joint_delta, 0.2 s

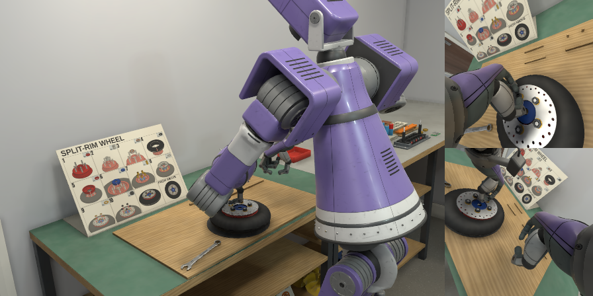R joints 43 68 -61 130 34 -51 38, 356 -176 121, -1 0 -100, 87 50 -1, 9, tips 17 30 106, 18 64 108, 6 43 74, -10 40 66. L joints 47 18 -68 106 9 -104 91, 386 17 67, -13 -5 -99, -89 -43 14, 6, tips 18 -32 106, 18 -62 108, 6 -44 74, -10 -40 66. Torso joints 516. Base. Camera -591 967 709, 69 -65 -31, -70 -71 -5

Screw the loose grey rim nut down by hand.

R500500500500500500500501t500501500i500500500m500500500r500500499 L502507495504504515483494t500495500i500505500m500500500r500500500 B500500500
